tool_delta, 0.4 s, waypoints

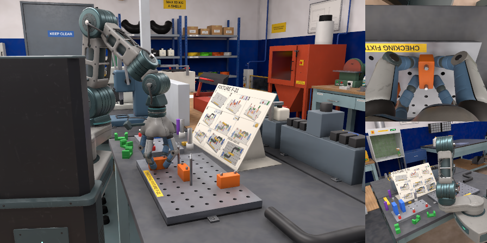R -85 352 958, -1 100 0, 44 0 90, 39, tips 0 -28 156, 30 0 157, 0 29 157, -29 0 156. Base. Camera 401, 0 22 98, 100 1 0

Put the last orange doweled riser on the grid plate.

R500500502500500500502t500498500i502500500m500502500r498500500
